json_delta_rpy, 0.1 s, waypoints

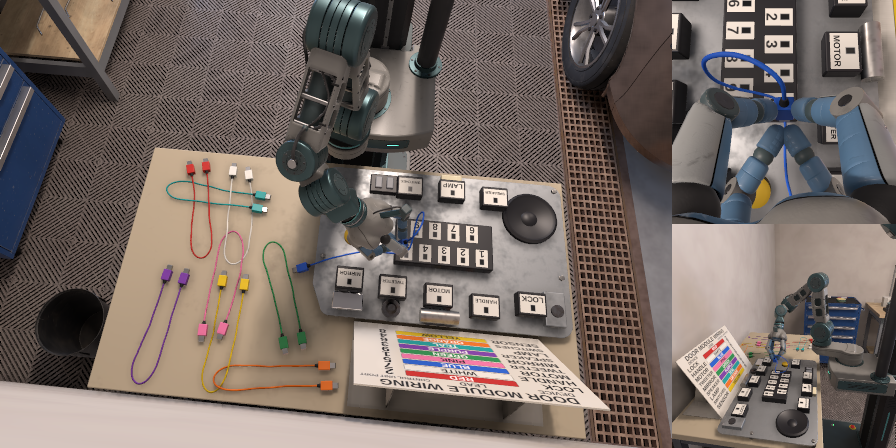R 471 106 119, 0 58 -81, 71 -57 -41, 12, tips 0 -21 156, 23 0 156, 0 9 150, -9 0 150. Base. Camera 830 6 1074, -38 -3 -93, -11 99 1

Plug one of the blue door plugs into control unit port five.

{"arm": {"position": {"x": 0.2, "y": 0.1, "z": -3.5}, "rotation": {"roll": 0.5, "pitch": 0.4, "yaw": -0.4}, "grip": 0.00, "thumb": {"thumb_x": 0.0, "thumb_y": 15.2, "thumb_z": -7.2}, "index": {"index_x": -27.8, "index_y": 1.0, "index_z": -16.9}, "middle": {"middle_x": 0.0, "middle_y": -11.4, "middle_z": -8.1}, "ring": {"ring_x": 11.4, "ring_y": 0.0, "ring_z": -8.1}}, "base": {"forward": 0.1, "left": 0.0, "turn_left": 0.0}}
